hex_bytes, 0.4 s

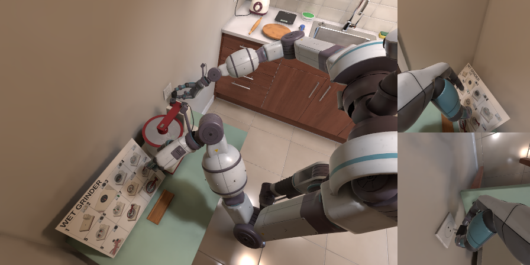R -90 878 930, -94 -2 -34, -2 100 0, 21, tips 26 29 153, 23 84 154, 8 56 78. L -134 669 366, -56 77 32, 50 0 87, 32, tips 21 -22 153, 21 -94 155, 9 -54 92. Base. Camera 1030, 4 81 59, 100 -4 0

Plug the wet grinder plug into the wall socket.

87982482481B7316F0F507ED805801800800800800800800800800800800800800BA0800800800800800800800800800800800800
